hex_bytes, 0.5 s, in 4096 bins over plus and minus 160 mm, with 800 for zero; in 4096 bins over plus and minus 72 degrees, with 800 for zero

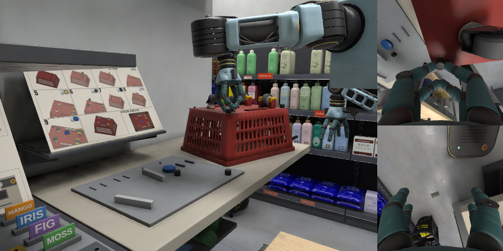R 650 257 1215, 0 100 0, -85 0 -52, 112, tips 19 -66 131, 19 66 131, -19 66 131, -19 -66 131. L 148 100 970, 9 97 -23, 92 1 40, 12, tips 19 14 130, 19 -14 130, -19 -5 127, -19 5 128. Base. Camera 303, 0 17 99, 100 0 0

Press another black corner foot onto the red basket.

8008008008008008000008008008008008008008008008008008008007F98027F9800800800B777FE9788768005FE8DC8006438C48009C68C5800800800
